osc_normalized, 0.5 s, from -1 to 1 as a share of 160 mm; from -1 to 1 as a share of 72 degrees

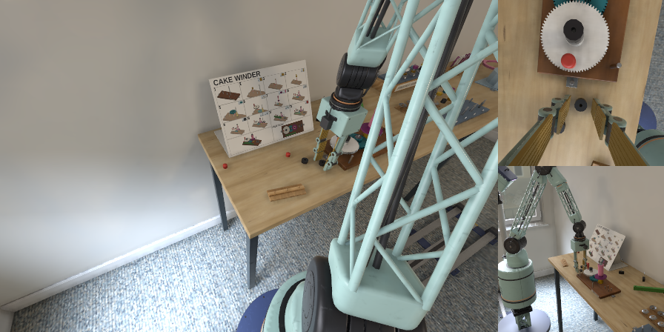R 431 -344 28, 0 0 -100, -100 3 0, 47. Base. Camera 51 174 608, 61 -31 -73, -46 -89 0

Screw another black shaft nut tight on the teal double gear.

[0.000, 0.000, 0.000, 0.000, 0.000, 0.000, 0.83, 0.000, 0.000, 0.000]
